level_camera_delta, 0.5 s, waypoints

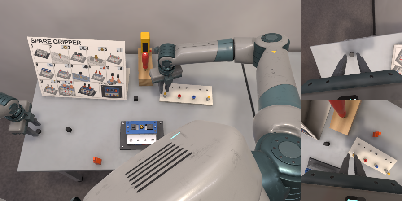R 70 966 536, 0 100 -1, 96 0 28, 17. L -508 1017 358, 0 100 0, -2 0 100, 39. Base. Camera 1053, 1 90 44, 100 -1 0

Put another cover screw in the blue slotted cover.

R512536560501500500504 L500500500500498500500 B500500500
